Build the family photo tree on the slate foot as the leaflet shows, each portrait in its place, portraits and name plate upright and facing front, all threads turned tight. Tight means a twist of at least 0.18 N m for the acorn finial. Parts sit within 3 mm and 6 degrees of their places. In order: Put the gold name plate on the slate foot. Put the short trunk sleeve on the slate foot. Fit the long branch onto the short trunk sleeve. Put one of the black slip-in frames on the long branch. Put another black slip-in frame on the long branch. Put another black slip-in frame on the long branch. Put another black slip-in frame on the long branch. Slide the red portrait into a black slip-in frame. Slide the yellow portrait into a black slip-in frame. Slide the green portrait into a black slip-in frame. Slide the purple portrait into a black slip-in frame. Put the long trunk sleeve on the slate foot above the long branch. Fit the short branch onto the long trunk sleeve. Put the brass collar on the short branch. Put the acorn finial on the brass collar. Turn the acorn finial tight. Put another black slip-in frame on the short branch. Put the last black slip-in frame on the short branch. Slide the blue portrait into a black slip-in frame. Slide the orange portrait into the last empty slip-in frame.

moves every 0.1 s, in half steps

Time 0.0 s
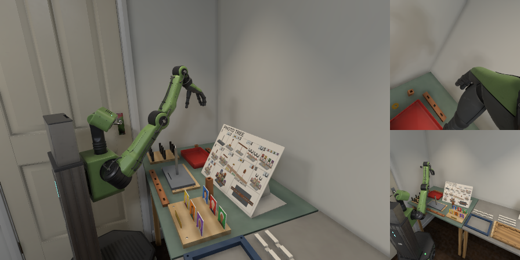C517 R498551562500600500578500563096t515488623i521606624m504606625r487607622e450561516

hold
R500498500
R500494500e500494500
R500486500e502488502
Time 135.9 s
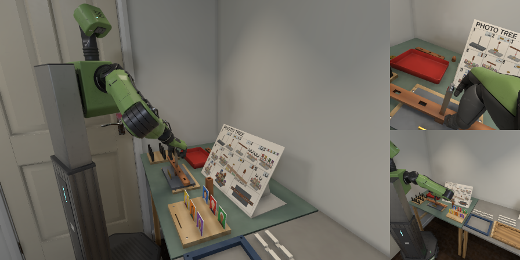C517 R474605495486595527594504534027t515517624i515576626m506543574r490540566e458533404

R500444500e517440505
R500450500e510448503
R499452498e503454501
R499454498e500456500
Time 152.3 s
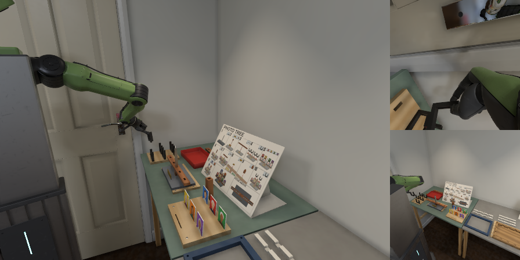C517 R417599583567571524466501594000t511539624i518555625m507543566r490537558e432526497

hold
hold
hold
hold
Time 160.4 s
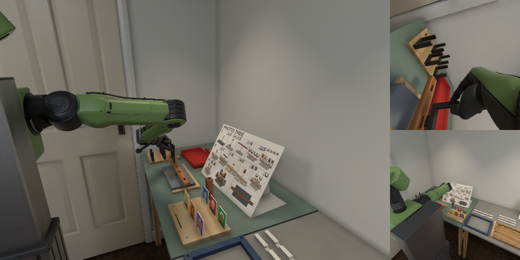C517 R463604519566571524486480597000t511539624i518555625m507543566r490537558e478538435

R501504499501502504500
R500502500
hold
hold
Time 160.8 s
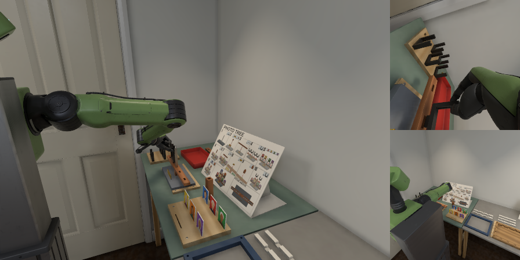C517 R463605519565572524487479597000t511539624i518555625m507543566r490537558e478537436

hold
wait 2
R499502499
R497502497499498501500
R497502497
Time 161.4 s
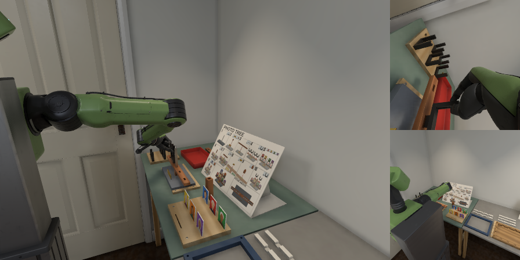C517 R463605519564573524487479597000t511539624i518555625m507543566r490537558e478537436

R500504500
R503506503500500503500
R506506503
R504504501500500503500
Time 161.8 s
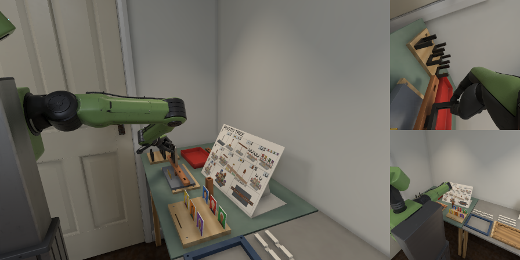C517 R463607519563574524487479597000t511539624i518555625m507543566r490537558e478536436

R500504500e501506496
Re503512491
hold
R500500500
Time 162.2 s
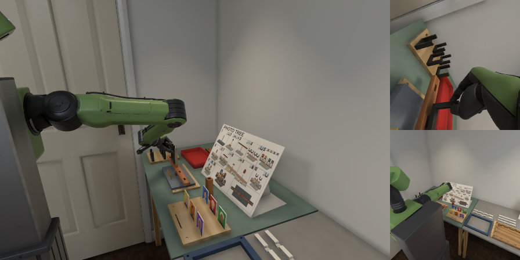C517 R463607519563574524487479597000t511539624i518555625m507543566r490537558e479537436

hold
hold
hold
R500504500499500501500
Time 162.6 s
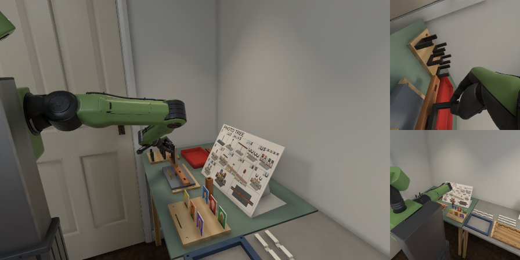C517 R463607519563574524487479597000t511539624i518555625m507543566r490537558e479537435

R501508499500500503500
R503508500500500503500
R501504501
hold
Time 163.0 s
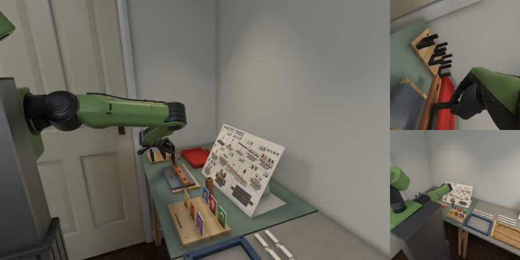C517 R464609519561575524487480597000t511539624i518555625m507543566r490537558e479539434

hold
hold
Rt504510497i501490496
Rt501500500i500499500
Rt500498500i500501500
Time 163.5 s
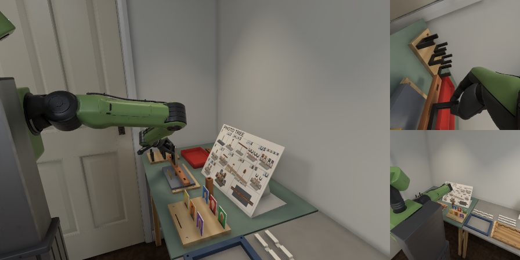C517 R464609519561575524487480597000t510537624i518556626m507543566r490537558e479539434

Rt500497500i499503500
Rt501497500i500504500
R499500499500500500500t502492500i499508500m500500502r500501502
Rt503492500i498508500m500500505r500501504
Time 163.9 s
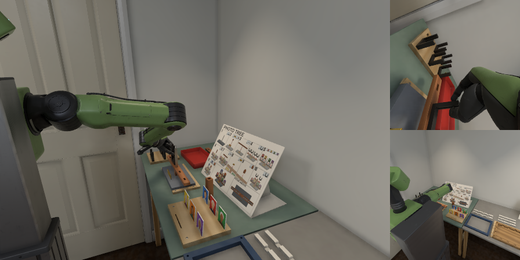C517 R463609519561575524487480597007t512531624i517563626m507543568r490538559e479539434

Rt503494500m500500506r500501504
Rr500501504
Rt502499500i499501500r500502504
Rm499500502
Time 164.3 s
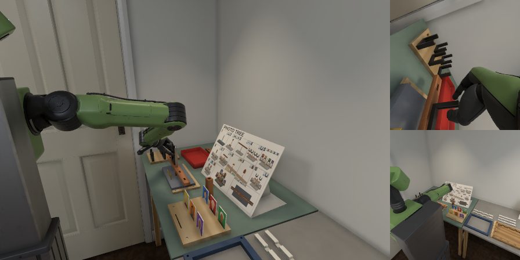C517 R463609519561575524487480597012t514527624i516567626m507543573r490539564e479539434

hold
R496488499500500497500
R489468497503502491500
R484454496504504487500
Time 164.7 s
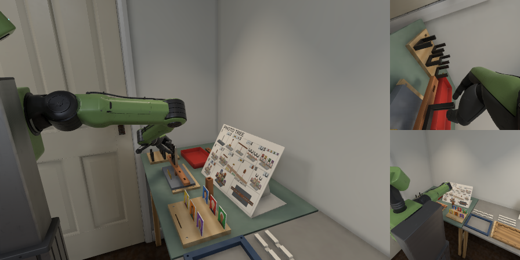C517 R462604519565572524487479597013t515527624i515567626m506543574r490540566e478537436

R484452493504504484500
R489462494503502489500
hold
R499496499
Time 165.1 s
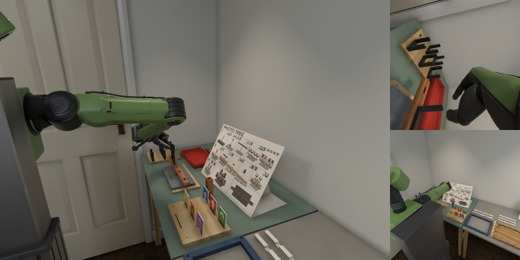C517 R460598518569568525487478597013t515527624i515567626m506543574r490540566e478535437

hold
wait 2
B500500501
B500500509
B500500521
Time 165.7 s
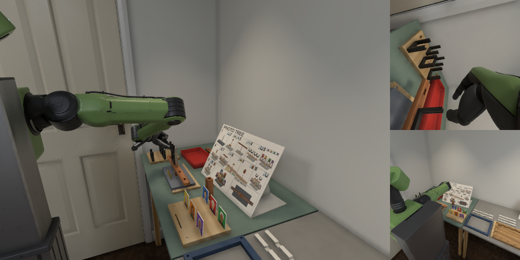C517 R459598519569568525486478597013t515527624i515567626m506543574r490540566e478535438

R499498501 B500500528
B500500520
R500500500
hold
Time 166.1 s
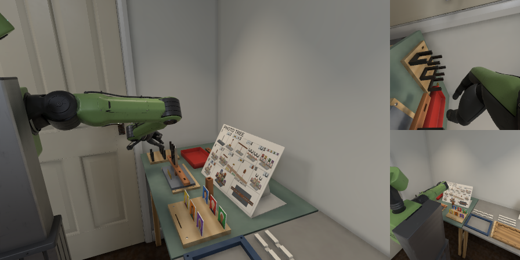C517 R451598524568568529481478596013t515527624i515567626m506543574r490540566e474536444

hold
R500498500500500500500
hold
hold
